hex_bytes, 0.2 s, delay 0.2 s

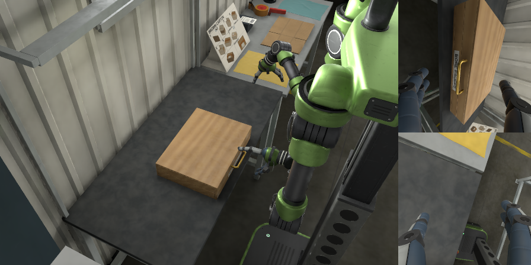R 368 1186 1517, 20 96 21, 98 -19 -5, 126, tips 0 -75 146, 12 74 146, -12 74 146. L 224 1225 992, -69 65 33, -58 -76 29, 126, tips 0 74 146, 12 -73 146, -12 -73 146. Base. Camera 1357, 0 73 69, 100 0 0

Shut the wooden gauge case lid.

8008008008008008000008008008008008008008008008008A2848794800800800000800800800800800800800800800800800800
